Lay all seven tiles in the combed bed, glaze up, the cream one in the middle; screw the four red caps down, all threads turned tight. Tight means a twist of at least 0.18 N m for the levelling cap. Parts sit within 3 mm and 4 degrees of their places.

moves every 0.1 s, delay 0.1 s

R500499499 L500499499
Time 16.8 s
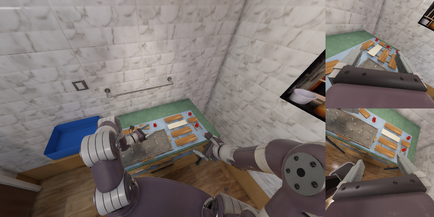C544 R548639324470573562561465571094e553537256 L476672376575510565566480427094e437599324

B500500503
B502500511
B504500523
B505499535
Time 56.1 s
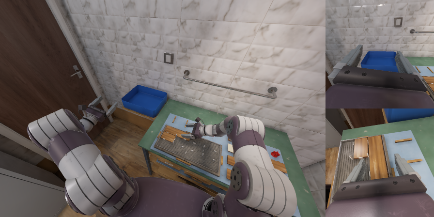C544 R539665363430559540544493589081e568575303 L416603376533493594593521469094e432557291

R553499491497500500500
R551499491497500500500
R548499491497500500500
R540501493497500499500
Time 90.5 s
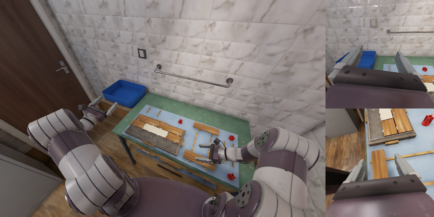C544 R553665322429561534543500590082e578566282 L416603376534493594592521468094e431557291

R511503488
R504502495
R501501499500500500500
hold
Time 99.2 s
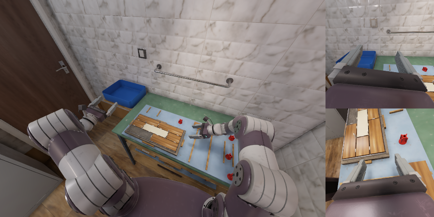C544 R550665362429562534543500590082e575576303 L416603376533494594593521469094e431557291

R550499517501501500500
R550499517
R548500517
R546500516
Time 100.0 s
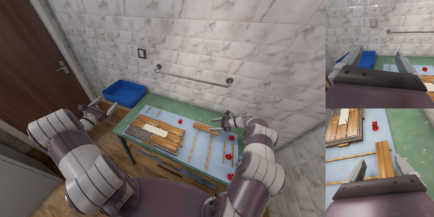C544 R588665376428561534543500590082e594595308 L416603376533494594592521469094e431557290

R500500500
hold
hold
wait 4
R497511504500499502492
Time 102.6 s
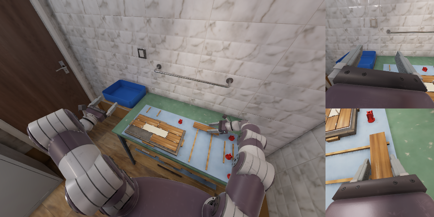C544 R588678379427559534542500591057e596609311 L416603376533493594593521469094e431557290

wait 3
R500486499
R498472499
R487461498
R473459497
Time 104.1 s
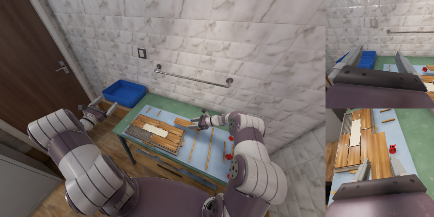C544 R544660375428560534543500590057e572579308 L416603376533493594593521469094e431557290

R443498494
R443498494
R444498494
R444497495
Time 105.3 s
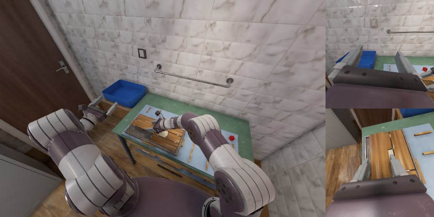C544 R471660368428561534543500590057e532575304 L416603376533493594593521469094e432557290

R463506496
R478508497
R491505498
hold
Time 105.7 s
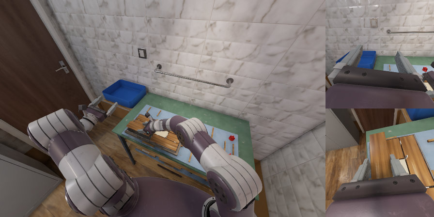C544 R457664367428561534543500590057e523581304 L416603376533494594593521469094e432557290

hold
hold
hold
R501499499
R501499499501500501500
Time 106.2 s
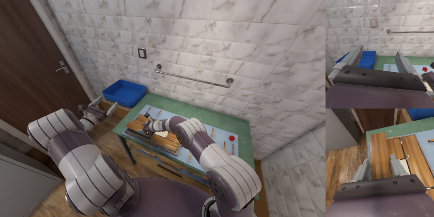C544 R457664367428560534543500590057e523581304 L416603376533493594593521469094e432557290

hold
hold
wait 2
R501498498
R501498497
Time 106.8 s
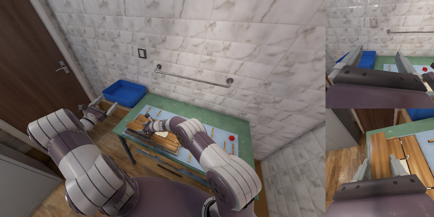C544 R457664367428560534543500590057e523581304 L416603376533493594593521469094e432557290

R501500497499500500500
R501502498
R500506499
R500509499501500501500
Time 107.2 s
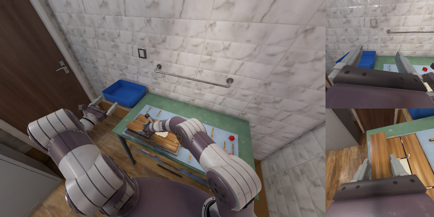C544 R457665366428561533543501590057e523581304 L416603376533493594593521469094e432557290

R501510499
R502511498
R501508499
R501507499
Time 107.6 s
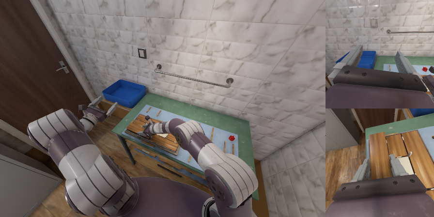C544 R457670366427560534543501590057e522585305 L416603376533493594593521469094e432557290

R501505499
R501503499
R501502498
R501501498
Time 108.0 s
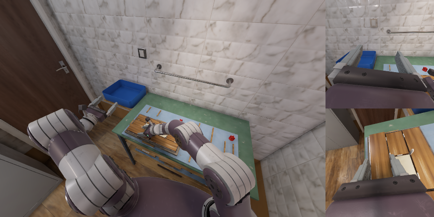C544 R457673366427560534543501590057e522588305 L416603376533493594593521469094e432557290

hold
hold
hold
R501499499500500500510
hold
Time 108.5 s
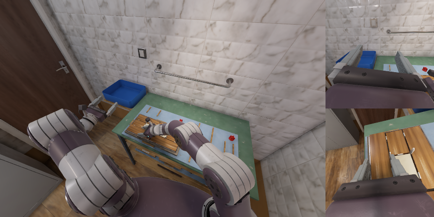C544 R457674366428560534543501590057e522588305 L416603376533493594593521469094e432557290

hold
hold
R500494499
R500483499
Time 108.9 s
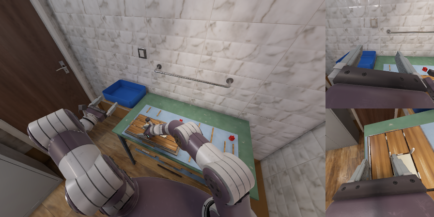C544 R457673366428560534543501590067e522588305 L416603376533493594593521469094e432557291

R501470499
R501458499
R501456499500500500485
R501463499
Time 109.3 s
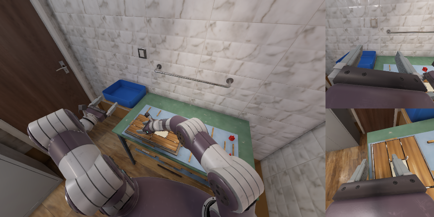C544 R457659366428560534543501590065e523579303 L416603376533493594593521469094e432557291

R500475499
R500489499
hold
hold
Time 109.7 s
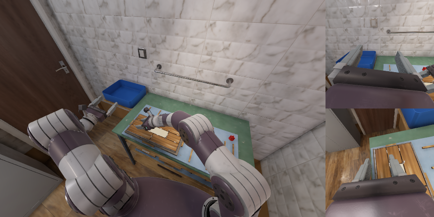C544 R457651366428560534543501590052e524571300 L416603376533493594593521469094e432557291

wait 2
R501496499 L501496498
R501490499e500491501 L501490499e500492500
R501482499e500483501 L501482499e499483501
R501476499e500478500 L501476498e500478500
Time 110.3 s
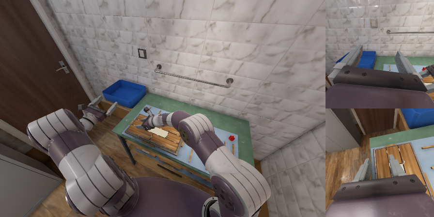C544 R457650366427560534543501590052e524571300 L416603376533493594593521469094e432556290

R501473498e500476499 L501473498e501477499
R501474498e500476500 L501473499e501477499
R500477499e499478501 L501477499e499478501
R500484499e499483502 L501483499e497481503
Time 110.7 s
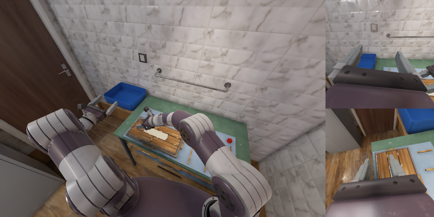C544 R457649366427560534543501590052e525570300 L416602376533493594593521469094e433556290

R501491499e499490502 L501491499e497489502
R501497499
hold
hold
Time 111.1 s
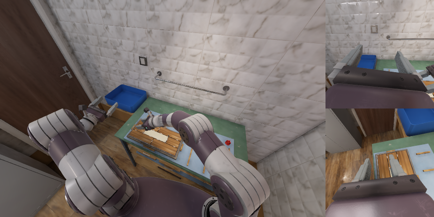C544 R457651366428560534543501590052e524571301 L416604376533494594593521469094e432557291

hold
hold
R506499505500503500500
R522499525500511500500
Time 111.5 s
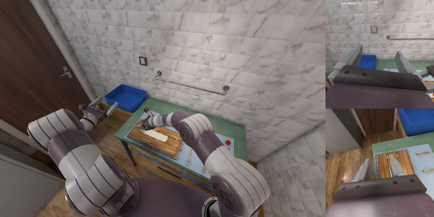C544 R457651367428560534543501590052e524571301 L416603376533493594593521469094e432557291

R548499552499523500500
R583499574498537500500e521501518 Le500501500
R623503585496551499500e530501522 Le500502500
R661508578492562500500
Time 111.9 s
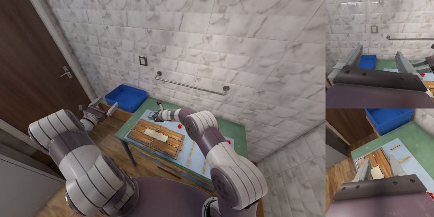C544 R484652392448562559576503564052e530573306 L416604376533493594593521469094e432557290

R691515553488569502500
R708520516483574505500
R703526474480574509500e562508513
R679530438478572514500e564516501 Le499500501
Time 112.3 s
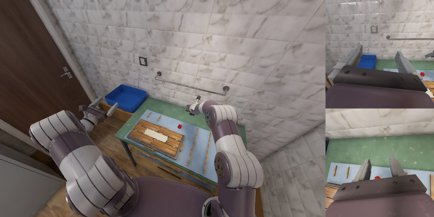C544 R565660408513576563594511467052e551574315 L416604376533494594593521469094e432558290

R642529416478567520500
R603525409480559523500
R568521415484549524500
R542513431488540523500
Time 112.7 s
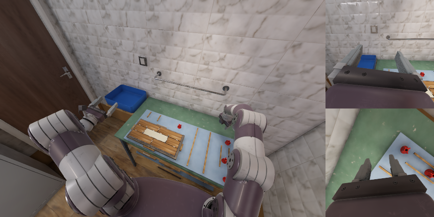C544 R619672375522596515526509404052e578579314 L416604376533494594593521469094e431557290

R523507450492530519500 L499499499
R511503468495519513500
R505500485498509506500
R501499494
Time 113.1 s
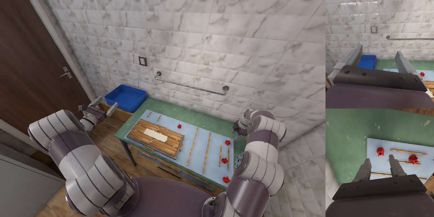C544 R628675357500600500486501401052e592582308 L416604376533493594592521469094e431557290

hold
Re502498503
hold
hold
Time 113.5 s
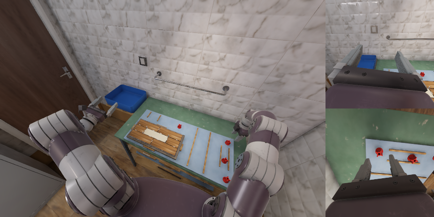C544 R628675356500600500485500401052e593582308 L416604376533493594593521469094e431557290

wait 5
R499499499
hold
hold
hold
R497515501500498500496
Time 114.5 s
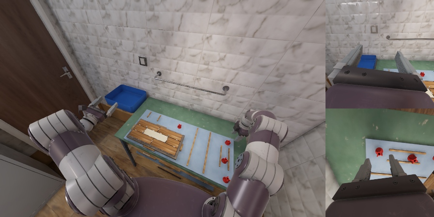C544 R628675356500600500486500401052e593582308 L416604376533493594593521469094e431557290

R494532502500496500500
R493539502500495501500
R494537502500496500500
R497531501500497500500
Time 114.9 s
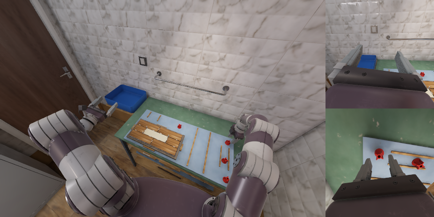C544 R625690357500600499492499400048e594592311 L416604376533494594593521469094e431557290

R499524500
R500516499
R499509499
R500503499
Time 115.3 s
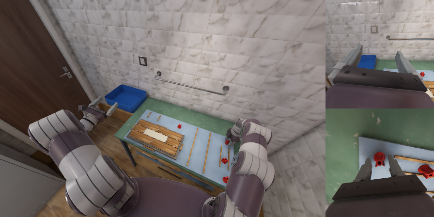C544 R625698357499600499493499400048e595598313 L416604376533494594593521469094e431557290

R500500499
hold
R500499499500500500460
R500499499500500500460
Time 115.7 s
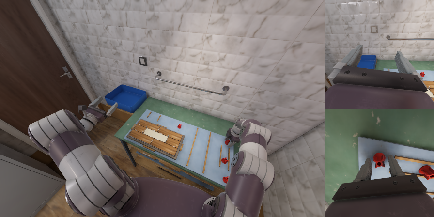C544 R625699357499600499493499400044e595599313 L416604376533493594593521469094e431557290

R500499499500500500460
R499499499500500500490
R499499499501500500490
R500499499501500500490
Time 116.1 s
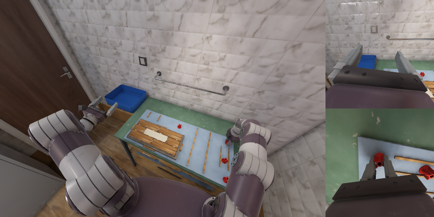C544 R625699357499600499493499400026e595599313 L416604376533493594593521469094e431557290

hold
hold
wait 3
R499486500500499500500
R497472500500497500500
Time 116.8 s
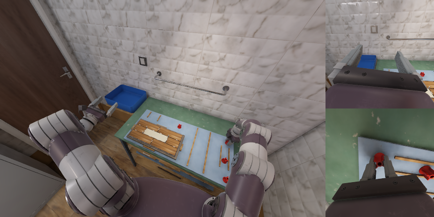C544 R625698357499600500493500400026e595597312 L416604376533493594593521469094e431557290

R487463500499490500500
R474462501499484500500
R460472503499481500500
R450484505500481500500
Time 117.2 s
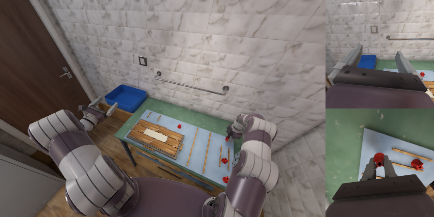C544 R620685358500600500507500400026e590586311 L416604376533493594593521469094e431557290

R445494505500481501500
R444498505499481501500
R444500505499481501500
R444500505500481501500
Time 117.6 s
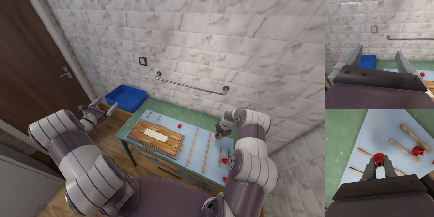C544 R598681360500600500534499406026e578577313 L416604376533493594593521469094e431557290

R444500505500480501500
R444500504500480500500
R444500504500481500500
R444500505500481501500
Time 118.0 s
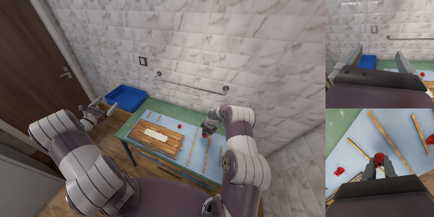C544 R574681362501600499560499420026e564574315 L416604376533493594593521469094e431557290

R444500505500481501500
R444500504500481501500
R444500504500481501500
R444499504500481501500
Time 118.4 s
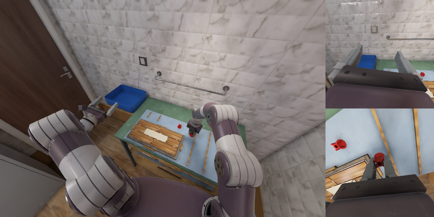C544 R550681364501600499580499440026e550574316 L416604376533493594593521469094e432557290

R444499505500481501500
R445500504500481501500
R446501504500481501500
R450502504500481501500
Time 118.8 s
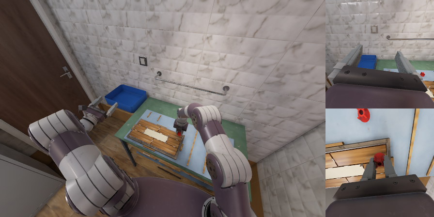C544 R526681366501600499594499465026e537576317 L416604376533493594593521469094e432557290

R464505503501483501500
R478506501501487501500
R489504500500493501500
hold
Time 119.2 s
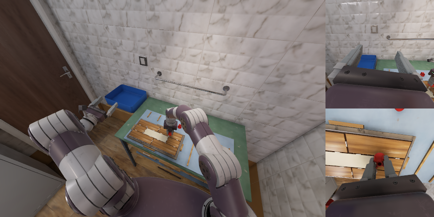C544 R510683368500600499599500490026e528582318 L416604376533493594593521469094e432557290

hold
hold
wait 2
R502499499
hold
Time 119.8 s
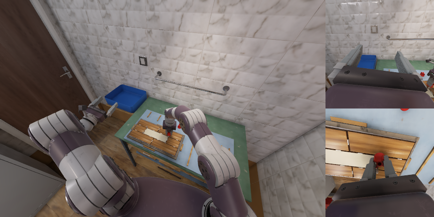C544 R509684368500600499600500491026e527582318 L416604376533493594593521469094e432557290

hold
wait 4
R499500496
R498501494
R499502495
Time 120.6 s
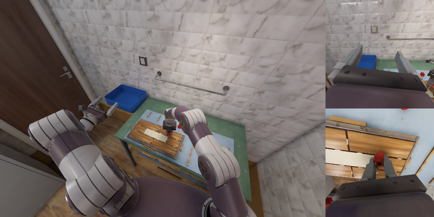C544 R509684367500600499600500490026e527582317 L416604376533493594593521469094e432557290

R500503497499500500500
R501504499
R501505500
R501505499
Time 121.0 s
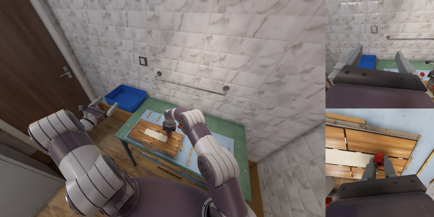C544 R509686366500600498600500490026e527583318 L416604376533493594593521469094e432557290

R500503498
hold
R501501499500503500500
R501501499500522500500
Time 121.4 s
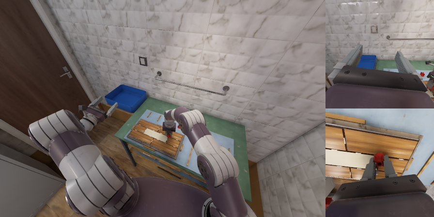C544 R509687366500600498599500490026e527584318 L416604376533493594593521469094e432557290

R501501499501542500500
R501501499501552500500
R501501499500554500500
R501501499500554500500
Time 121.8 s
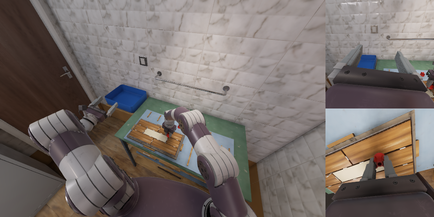C544 R509687367500600498575499434026e527584318 L416604376533493594593521469094e432557290

R502501499501554500500
R502500498501554500500
R502500498500554500500
R502500498500554500500
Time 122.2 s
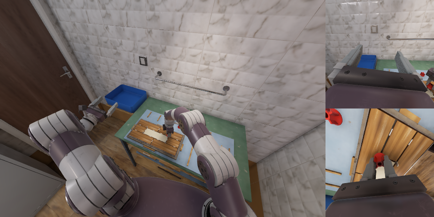C544 R509687367500600499505499400026e527584318 L416604376533494594593521469094e432557290

R502500497500554500500
R502500497500554500500
R502500497500554500500
R502500496500554500500
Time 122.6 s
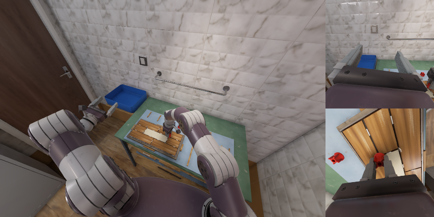C544 R509687367500600499424499435026e527584318 L416604376533494594593521469094e432557290

R502500496500554500500
R501500496500553500500
R501500496500553500500
R501500496500554500500
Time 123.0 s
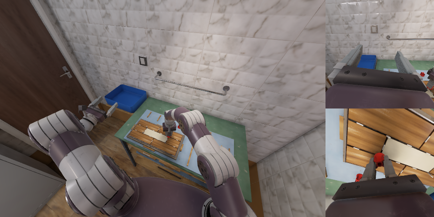C544 R509687367500600499400500509026e527584318 L416604376533494594593521469094e432557290

R500500496500554500500
R500500496500554500500
R500500496500554500500
R500499496500554500500
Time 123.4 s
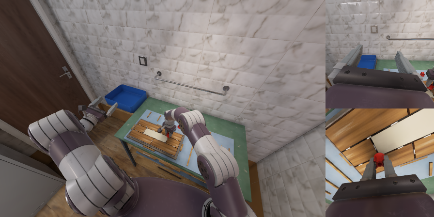C544 R509687367500600499430501571026e527585318 L416604376533494594593521469094e432557290

R499499496500554500500
R499499496500554500500
R499499497501554500500
R499499497501554500500
